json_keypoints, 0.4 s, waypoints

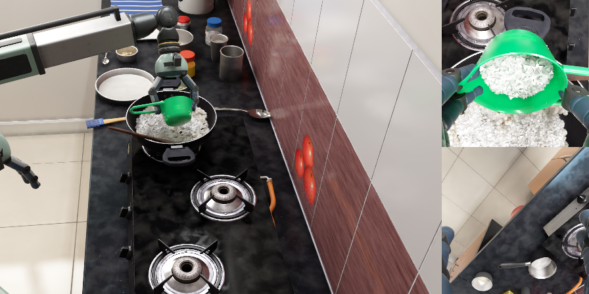R 557 49 403, 1 0 -100, 0 100 0, 126, tips 0 -75 146, 12 74 147, -12 74 147. L 489 631 269, 50 -41 -76, -60 -80 4, 77, tips 0 50 145, 12 -44 147, -12 -42 146. Camera 1271 -280 1122, -44 64 -64, 80 60 5
{"right": {"points": [556.0, 49.1, 523.0, 556.6, -23.7, 402.9, 556.6, 122.4, 403.1], "thumb": [0.0, -74.9, 145.6], "index": [11.5, 73.6, 146.7], "middle": [-11.5, 73.6, 146.7]}, "left": {"points": [429.3, 680.1, 360.7, 459.9, 592.1, 271.1, 518.0, 669.1, 267.3], "thumb": [0.0, 50.3, 145.4], "index": [11.5, -44.3, 146.6], "middle": [-11.5, -42.4, 146.5]}}

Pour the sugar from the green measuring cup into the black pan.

{"right": {"points": [555.9, 49.1, 523.0, 556.5, -23.7, 402.9, 556.5, 122.4, 403.2]}, "left": {"points": [400.5, 699.2, 330.5, 455.2, 603.7, 267.7, 505.0, 668.5, 265.7], "thumb": [0.0, 36.7, 145.5], "index": [11.5, -31.2, 145.5], "middle": [-11.5, -30.2, 145.4]}}
